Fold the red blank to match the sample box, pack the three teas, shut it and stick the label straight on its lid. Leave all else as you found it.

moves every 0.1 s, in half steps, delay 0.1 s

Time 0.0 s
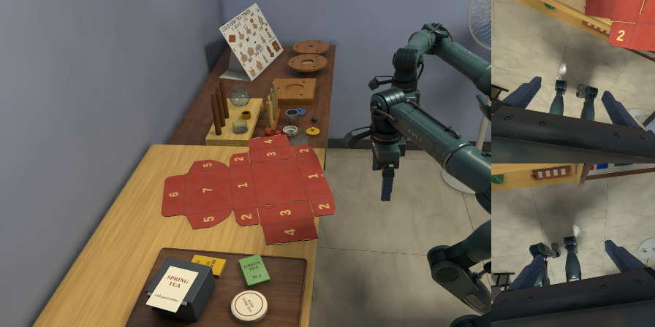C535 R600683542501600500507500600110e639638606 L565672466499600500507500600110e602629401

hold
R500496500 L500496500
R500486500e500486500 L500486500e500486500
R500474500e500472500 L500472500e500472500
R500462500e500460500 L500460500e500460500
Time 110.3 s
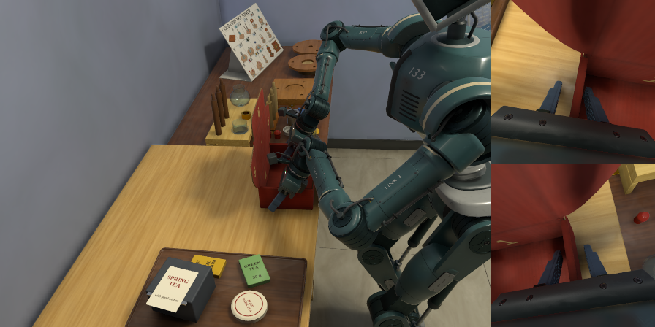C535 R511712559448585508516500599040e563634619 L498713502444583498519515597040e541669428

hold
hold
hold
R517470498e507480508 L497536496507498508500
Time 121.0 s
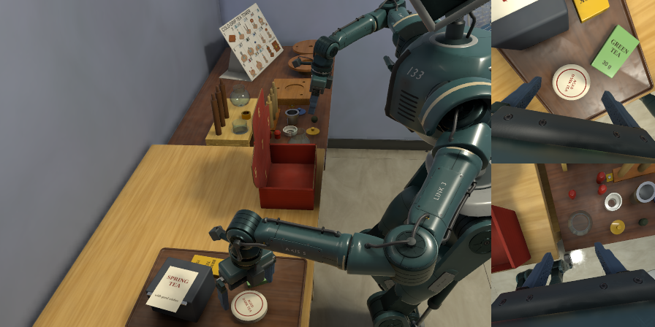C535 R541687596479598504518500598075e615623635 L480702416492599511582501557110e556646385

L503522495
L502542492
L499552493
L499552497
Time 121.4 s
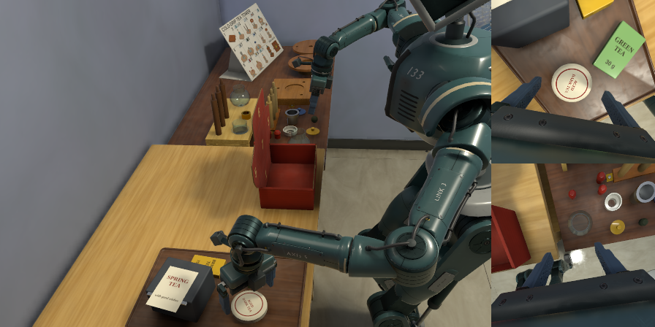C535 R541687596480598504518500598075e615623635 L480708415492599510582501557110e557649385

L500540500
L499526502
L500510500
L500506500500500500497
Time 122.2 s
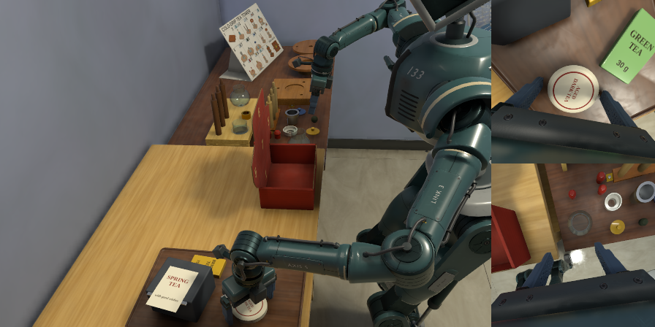C535 R541687596479598504518500598075e615623635 L480715415492599511582500557099e556651387

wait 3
L498502499
L498498499500500500497
hold
L500498500500500500497
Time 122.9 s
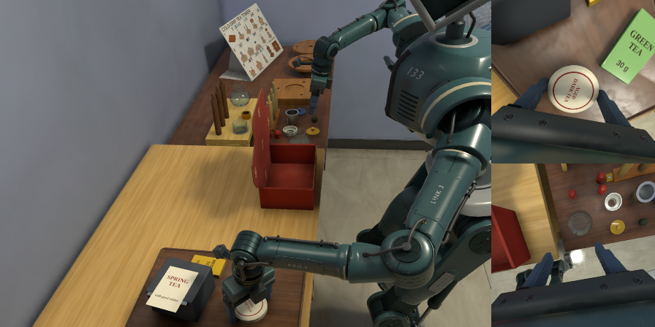C535 R541687596480598504518500598075e615623635 L480715415492599510583500556087e556651386

hold
L500498500500500500497
hold
hold
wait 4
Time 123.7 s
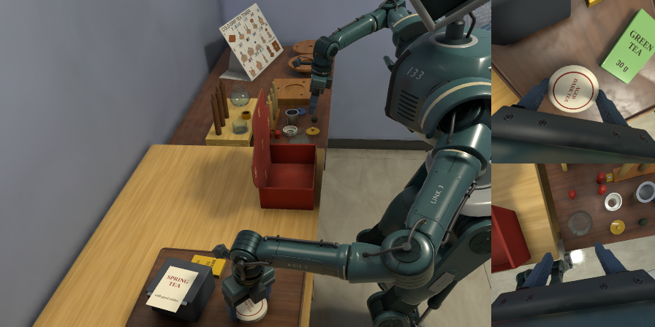C535 R541687596480598504518500598075e615623635 L480715415492599510582500557083e556651386

L498498499
hold
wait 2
L502462501
L503426499
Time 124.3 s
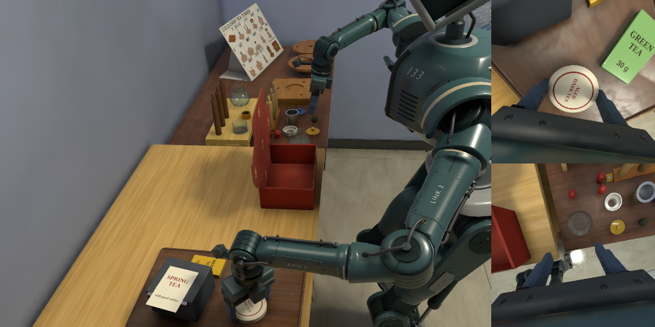C535 R541687596480598504518500598075e615623635 L480715414492599511582500557083e556651387

L501406498e500460482
L503410504
L507416517500494500500
L516426540500488500500
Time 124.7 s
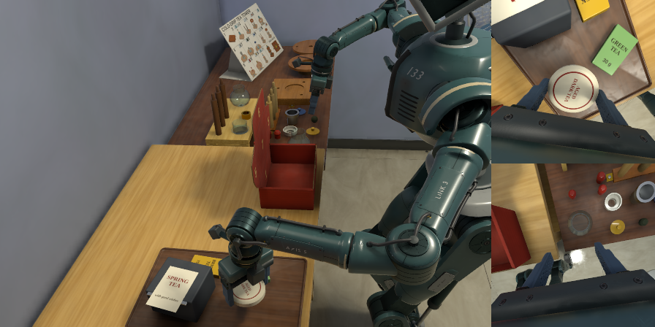C535 R541687596480598504518500598075e615624635 L481695415492599511582500557083e556643383

L530458576500478500500
L540488609500470500500
L546506625501466498500
L546506628501466498500
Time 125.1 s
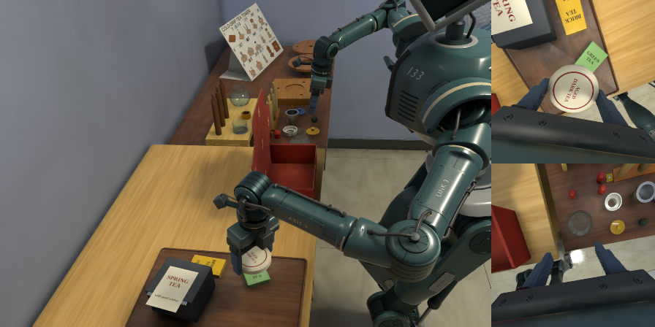C535 R541687596480598504518500598075e615624635 L487688433490599509571501571083e554645386

L546506625501466498500
L546504625501468498500
L542504628503472499500e454526566
L539502628502476501500e451522578
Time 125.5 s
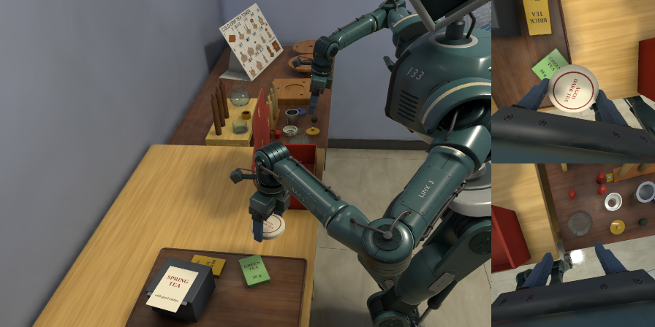C535 R541687596480598504518500598075e615624635 L497689460489599507552500585083e545651398

L537500629500478500500e451522590
L534500630501482498500e454522602
L533500632503484499500e456508606
L532500629503484499500e459494605
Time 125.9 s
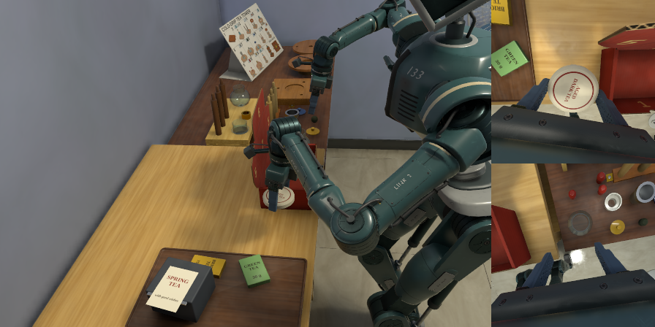C535 R541687596480598504518500598075e614623635 L504689484488599505541500591083e537654413

L534498630500484500500e466490613
L534498630500484500500e478496621
L533498632502484501500e489498625
L531502627503486499500
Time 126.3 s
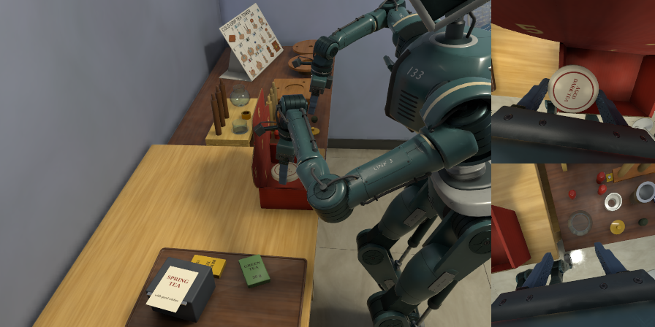C535 R541687596480598504518500598075e614624635 L512689515487599503528500596083e530653444

L530516617501488498500
L525526596500488500500
L514520555
L504508518
